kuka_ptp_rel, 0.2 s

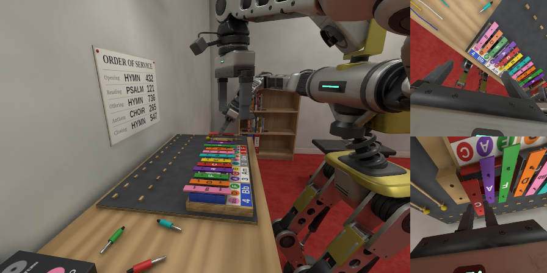R joints 102 73 -110 134 -123 74 78, 415 -282 118, 49 -9 -86, 19 98 0, 23. L joints 116 35 -94 94 -67 100 -105, 436 139 284, 0 0 -100, 26 -97 0, 110. Torso joints 372. Base. Camera 508 571 351, -1 -96 -29, -100 2 -3

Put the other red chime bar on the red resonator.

R: PTP_REL {A1 -2.05, A2 0.02, A3 -0.91, A4 -0.22, A5 -2.70, A6 -1.39, A7 0.98}
R: GRIP(0.0)
